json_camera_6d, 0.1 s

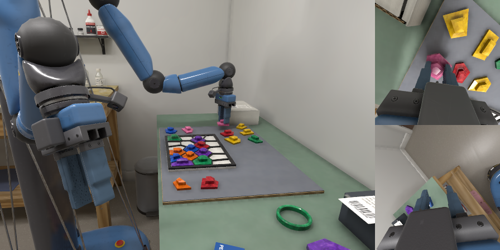R -135 100 335, 28 96 -3, -83 26 49, 39. L 170 -25 1111, -1 95 31, 48 28 -83, 29. Base. Camera 377, 1 -95 -31
{"right": {"position": [-0.135, 0.100, 0.335], "rotation": [-0.475, 0.118, -0.872, -0.832, 0.260, 0.489], "gripper": 0.039}, "left": {"position": [0.170, -0.025, 1.111], "rotation": [0.878, -0.143, 0.457, 0.478, 0.280, -0.832], "gripper": 0.029}, "base": [0.000, 0.000, 0.000]}

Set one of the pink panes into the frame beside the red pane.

{"right": {"position": [-0.135, 0.100, 0.335], "rotation": [-0.475, 0.118, -0.872, -0.832, 0.260, 0.489], "gripper": 0.039}, "left": {"position": [0.162, -0.027, 1.086], "rotation": [0.771, -0.192, 0.607, 0.637, 0.248, -0.730], "gripper": 0.000}, "base": [0.000, 0.000, -0.001]}
